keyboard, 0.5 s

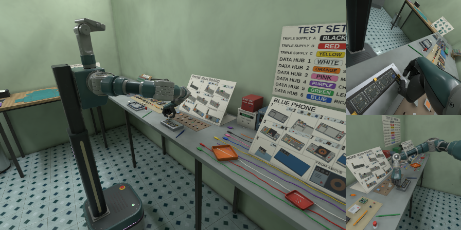R -54 532 1208, -5 100 1, -85 -5 53, 2, tips 18 34 106, 19 60 107, 7 43 74, -10 40 66, -21 39 59. Base. Camera 565, -2 39 92, 100 5 0

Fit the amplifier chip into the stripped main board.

> d9 f2 w19 k1 q33
